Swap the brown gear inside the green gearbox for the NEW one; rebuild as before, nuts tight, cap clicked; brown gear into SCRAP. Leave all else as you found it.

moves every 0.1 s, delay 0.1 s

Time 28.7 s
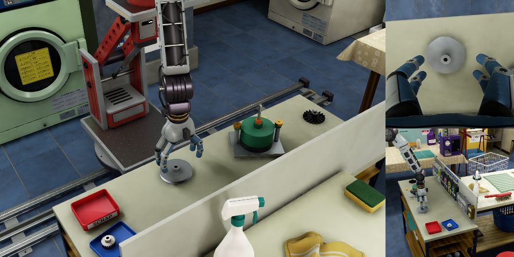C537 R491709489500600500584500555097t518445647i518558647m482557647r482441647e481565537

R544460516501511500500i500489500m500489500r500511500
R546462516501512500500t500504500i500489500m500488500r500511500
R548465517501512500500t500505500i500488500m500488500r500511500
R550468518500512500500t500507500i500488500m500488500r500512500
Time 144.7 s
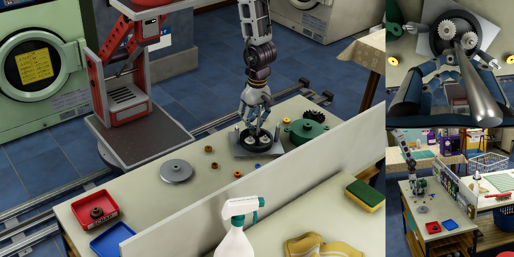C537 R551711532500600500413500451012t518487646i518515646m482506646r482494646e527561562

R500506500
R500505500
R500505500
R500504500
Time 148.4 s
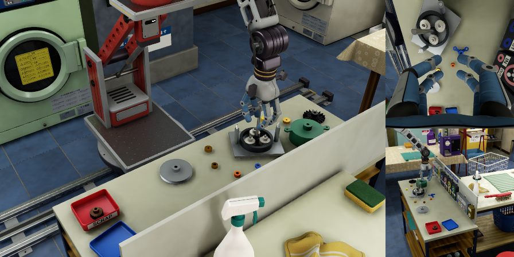C537 R549685497499600501569501428029t518477647i518523646m482522647r482478647e514554556

R506532472500451499500
R506538474500455500500
R505545480499463500500
R504546486499472499500
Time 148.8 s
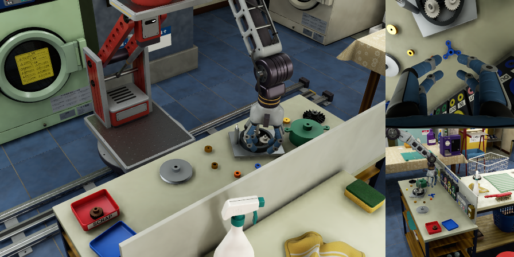C537 R552700486499600501599501488029t518478647i518523646m482522647r482478647e515574550

R502538492499484499500
R501526496499493500500
R500512499
hold
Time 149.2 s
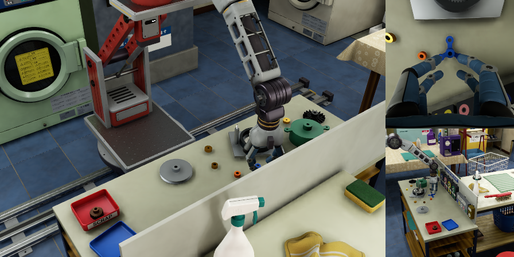C537 R552714483500600500600500509029t518477647i518523646m482522647r482478647e515592548

hold
hold
hold
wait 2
R501509500
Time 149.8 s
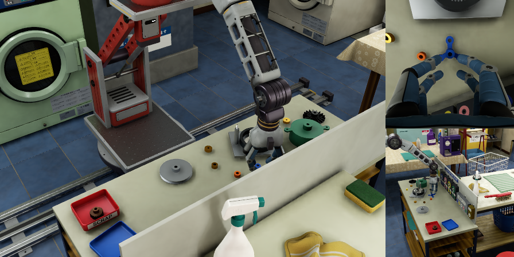C537 R552714483500600500600500509029t518477647i518523646m482522647r482478647e516593548

R501516500500501500500
R500518501
R500513500t500502500i500499500m500498500r500503500
R500508500t500505500i500495500m500494500r500506500
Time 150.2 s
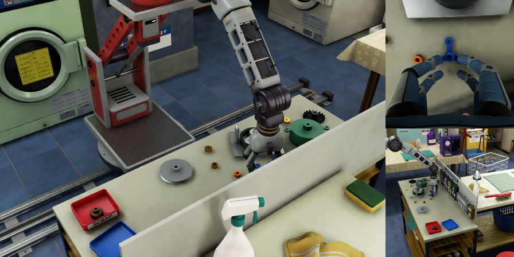C537 R553719483500600500600500508029t518478647i518523646m482522647r482478647e516598548

Rt500508500i500492500m500491500
Rt500505500i500490500m500494500r500506500
Ri500499500m500494500r500506500
Rt500503499i500497499m500497499r500503499
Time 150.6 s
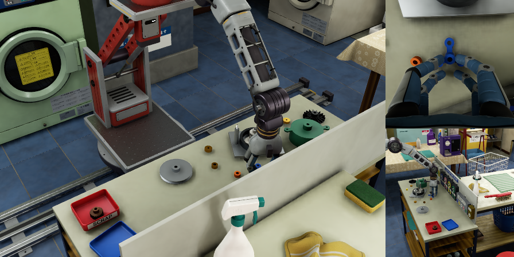C537 R553721483500600500600500508019t518483647i518518647m482515647r482484647e516600548

Rt500507498i500492497m500493497r500506497
Rt500507497i500490496m500493496r500506496
Rt500508497i500489496m500494497r500506497
Rr500504499
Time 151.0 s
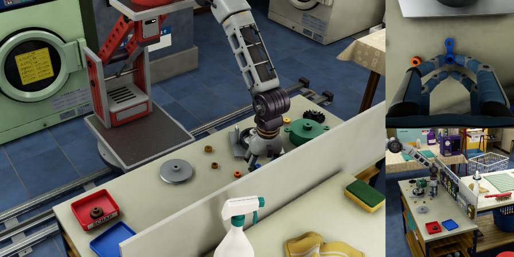C537 R553721483500600500600500508018t518484647i518518647m482508644r482490644e516600548

Rt500507498i500490497m500498500r500502500
R500499499t500504498i500494498m500502501r500498501
R500493499t500505499
R500486500
R500473501
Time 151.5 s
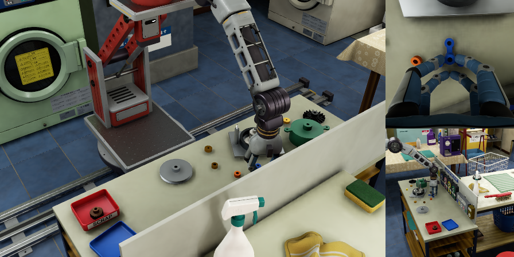C537 R553720483500600500600500508018t518484647i518518647m482508644r482491644e516599548

R500461503
R500450506
R501444510
R501442518
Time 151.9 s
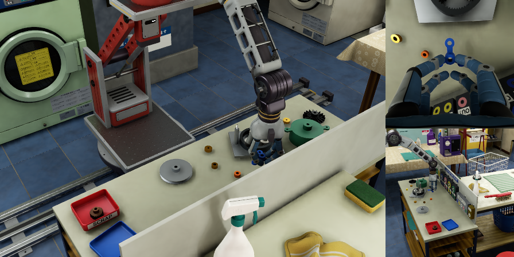C537 R553705484500600499600500508018t518484647i518518647m482508644r482491644e516583548

R501445526501500500500
R501453536t500505498i500492498m500499500r500501500
R502463544t500506498i500491498m500498500
R502477549t500505498i500492498m500499500
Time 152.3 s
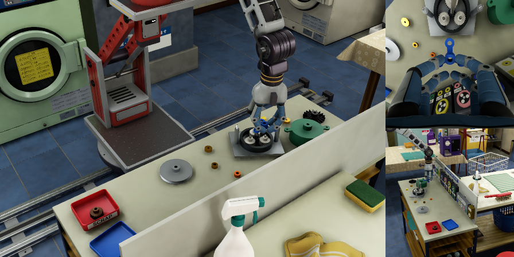C537 R553682495500600500600500508018t518484647i518518647m482508644r482491644e515557556

R502491548t500506498i500491497m500499500r500501500
R501503536t500505498i500492497
R501508522i500493497m500501500r500499500
R500507509i500493498
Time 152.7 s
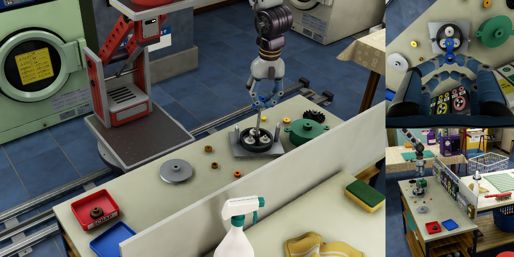C537 R554676514500600500600500508017t518484647i518518647m482507644r482492644e517542565

R500502503
hold
R500500500
R500500500500499500500
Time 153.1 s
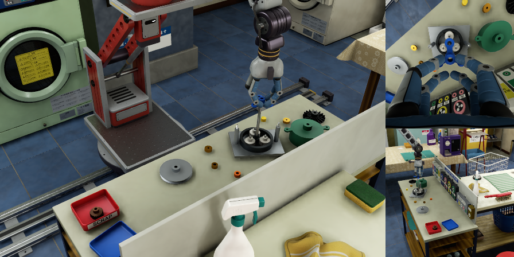C537 R553678516500600500600500508018t518484647i518518647m482508644r482491644e517542565

R500500500
hold
hold
R500502500
R499504500500501500500
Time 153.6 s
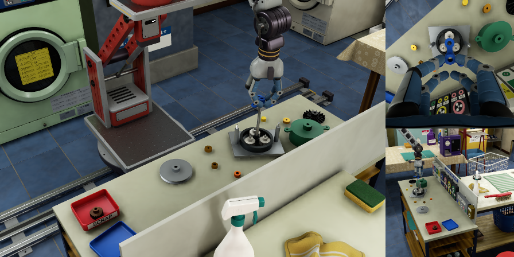C537 R553678516500600500600500509018t518484647i518518647m482508644r482491644e518542565

R499505500
R499505500
R500506500
R500506500
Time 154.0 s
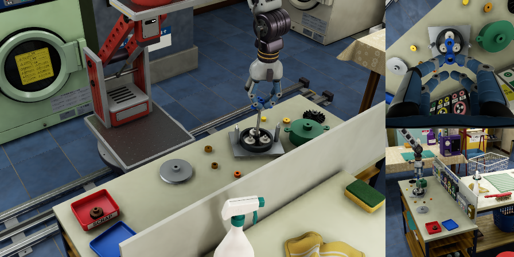C537 R553680516500600500600500508018t518484647i518518647m482508644r482491644e518544565

R500505500
hold
hold
hold
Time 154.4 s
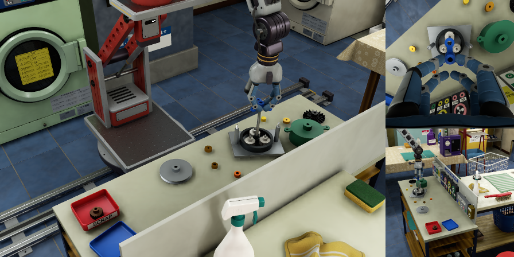C537 R553682516500600500600500508018t518484647i518518647m482508644r482491644e518545564

R500510500
R500521500501500500500
R501530499505500500500
R500534498510500501500
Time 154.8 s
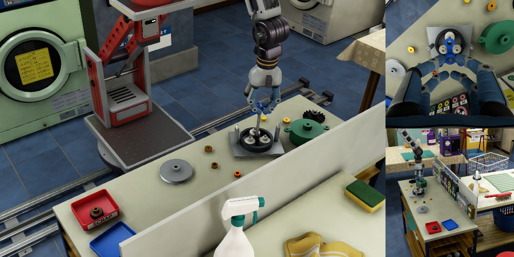C537 R553686516500600501600500508018t518484647i518518647m482508644r482491644e519548563

R500537498513500501500
R500536498514500501500
R500531499509500500500
R501524500
